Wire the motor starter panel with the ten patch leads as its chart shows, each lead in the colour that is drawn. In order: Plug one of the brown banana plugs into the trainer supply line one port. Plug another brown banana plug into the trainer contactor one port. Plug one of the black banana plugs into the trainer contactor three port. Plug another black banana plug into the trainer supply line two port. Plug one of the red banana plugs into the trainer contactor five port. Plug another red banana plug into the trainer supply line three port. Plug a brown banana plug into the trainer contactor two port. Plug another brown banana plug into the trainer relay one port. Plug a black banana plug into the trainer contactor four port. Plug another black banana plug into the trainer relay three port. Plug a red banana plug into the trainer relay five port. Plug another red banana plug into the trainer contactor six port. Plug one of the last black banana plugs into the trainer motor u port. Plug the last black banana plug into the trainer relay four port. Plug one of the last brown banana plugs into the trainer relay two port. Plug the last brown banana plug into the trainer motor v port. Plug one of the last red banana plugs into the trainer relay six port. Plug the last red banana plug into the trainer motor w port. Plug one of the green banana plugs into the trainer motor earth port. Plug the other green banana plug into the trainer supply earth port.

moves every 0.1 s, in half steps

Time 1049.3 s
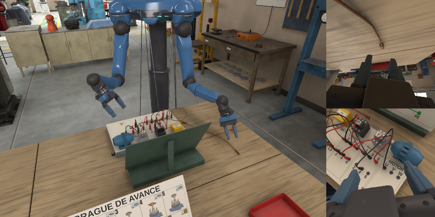C531 R437662511557579476462500408094e421647597 L601698490518566427598480506036e548656600

L504498501482466530500
L502498501489482518500
L501500502
L500500500500500500500
hold
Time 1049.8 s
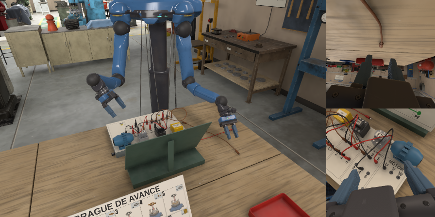C531 R437662511557579476462500408094e421647597 L602698490519563425598492518036e547657601

L500500500501498502500
L501506498496492509500
L503512495491486513500
L503508497495490510500
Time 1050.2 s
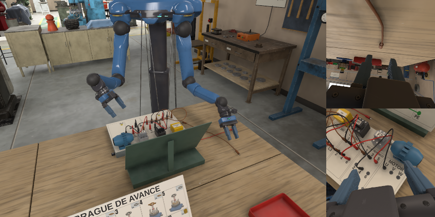C531 R437662511557579476462500408094e421647597 L602699489520562424597498524036e548656601

L500502500
hold
hold
L502506491
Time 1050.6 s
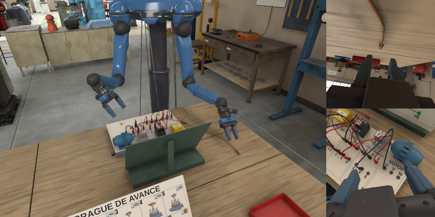C531 R437662511557579476462500408094e421647597 L602700489520562424597500526036e548656601

L505514482498500499500
L509522468
L511528459
L511530457
